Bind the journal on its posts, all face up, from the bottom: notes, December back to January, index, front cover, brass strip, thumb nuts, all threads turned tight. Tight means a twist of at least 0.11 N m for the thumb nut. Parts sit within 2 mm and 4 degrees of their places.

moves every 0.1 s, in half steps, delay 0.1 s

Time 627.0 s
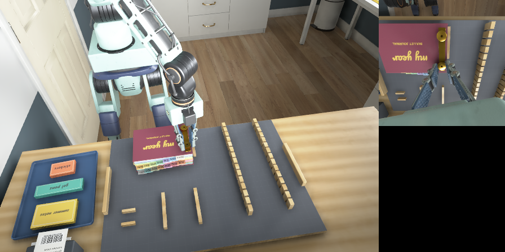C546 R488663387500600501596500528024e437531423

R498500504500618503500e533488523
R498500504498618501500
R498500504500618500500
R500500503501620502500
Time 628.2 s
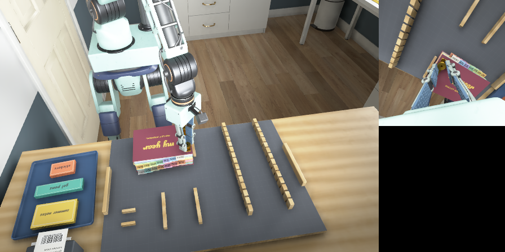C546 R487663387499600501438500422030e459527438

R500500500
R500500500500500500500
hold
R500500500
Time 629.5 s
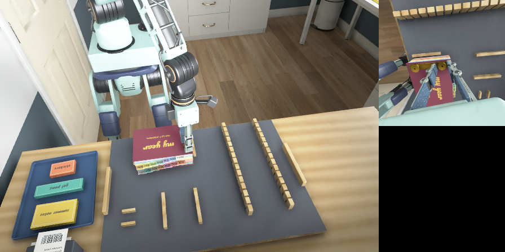C546 R487663387499600501540501408032e452527433

R500500500500382500500
R500500500502382499500e462510473
R500500500502382499500
R499500498500382500500
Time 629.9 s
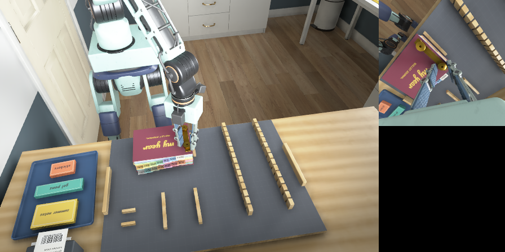C546 R487663387499600501596501472032e444528428

R500500500500380500500e462514473
R500500500501382502500
R500500500502382499500
R501500502502382499500
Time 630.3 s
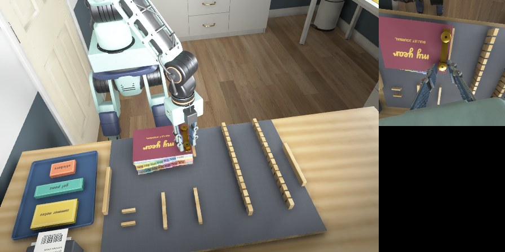C546 R487662387499600500582501557032e437531423

R498502501500382500500
R500502500500382500500e463524475
R500500500500382500500
R499500498500382500500
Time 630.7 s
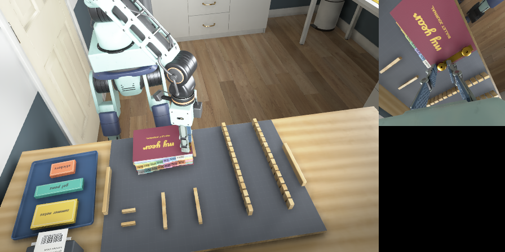C546 R487663387499600500508500600032e429535418

R500500500501382502500
R500502500501384502500e466532475
R500500500502382499500
R500500500502382499500
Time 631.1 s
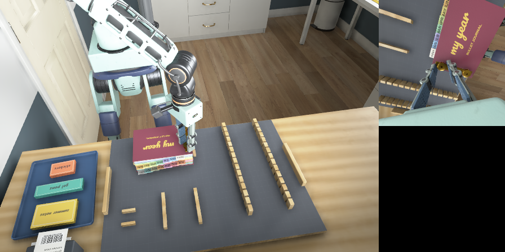C546 R487663387499600500428499570032e422541413

R500500500500382500500
R500502500500380500500
R500500500502380499500e473534482
R500500500502384499500
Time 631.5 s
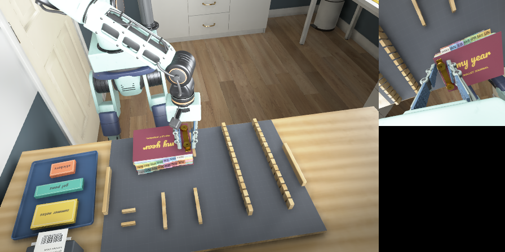C546 R487663387499600501401499488032e416547409

R500500500500382500500
R500500500500382500500e481532487
R500500500500388500485
R500502500500424500500
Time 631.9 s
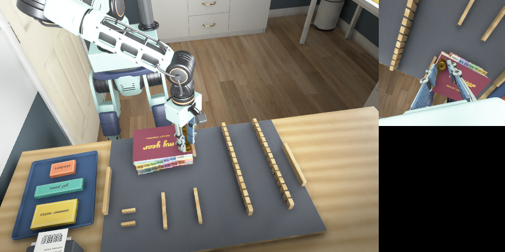C546 R487663387499600501446500416032e411554406

R501500502500466500500
R500500500
R500500500500498500500
hold
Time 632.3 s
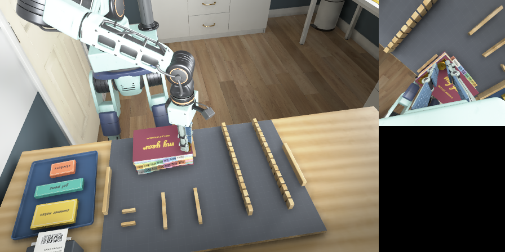C546 R487663387499600500468500405024e410556405

R500500500500500500490
R500500500500508500500
R500500500500544500500e502494503
R500500500500586500500
R500500500500606500500
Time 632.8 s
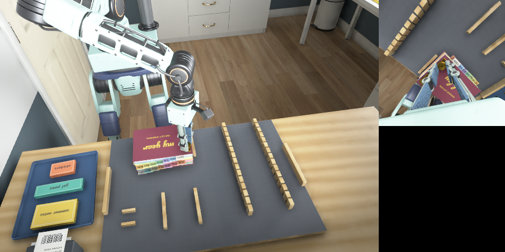C546 R487663387499600501456500410024e410556405

R500500500500608500500e517472510
R499500498498608501500
R499500498498610501500
R499500498498608501500e519476513
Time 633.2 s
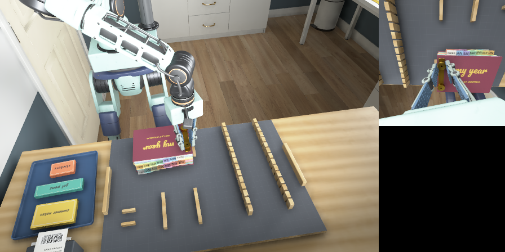C546 R488663387499600501405500469024e414550407

R499500498498608501500
R499500498498608501500
R496500498498610501500
R496500498500608500500
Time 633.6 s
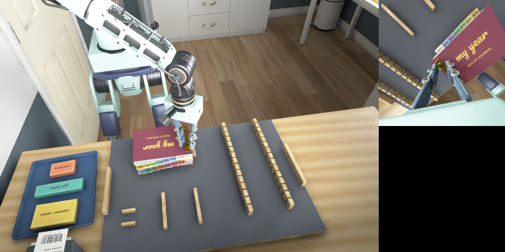C546 R488663387500600501412499547024e419544411

R496500498501608502500e526476516
R497500500500610503500
R498500501500608503500
R498500501498608501500
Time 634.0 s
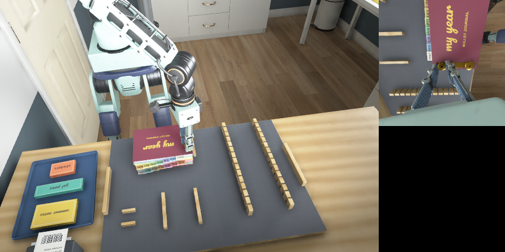C546 R488663387500600501473499596024e425538415

R498500501500608500500e527482518
R498500501500608500500
R498500501501610502500
R498500501501608502500
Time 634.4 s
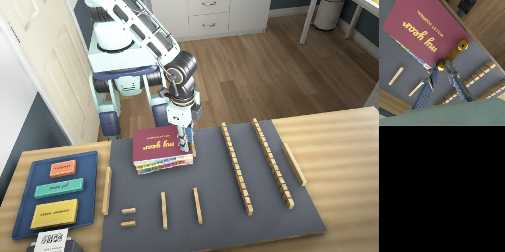C546 R488663387500600501551500586024e431534419

R498500501498608501500
R498500501498608501500
R498500501500608500500e528490519
R498500501501608502500
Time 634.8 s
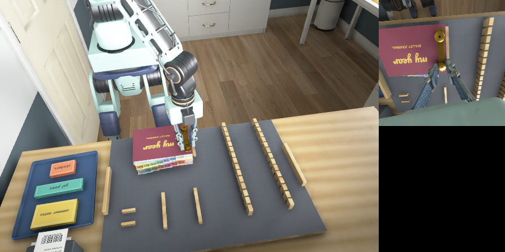C546 R488663387500600500598500522024e439530424

R498500501501606502500
R498500501498608501500
R498500501498608501500
R498500501500608503500e531496520
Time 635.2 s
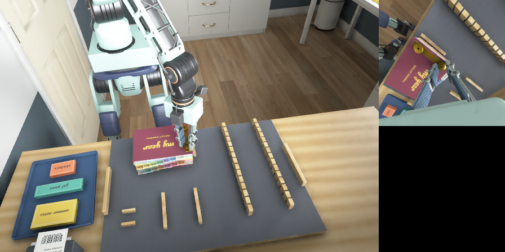C546 R488663387500600501583500445024e446528429

R498500501501604502500
R498500501500590500500
R498500501498572501500
R498500501500554503500
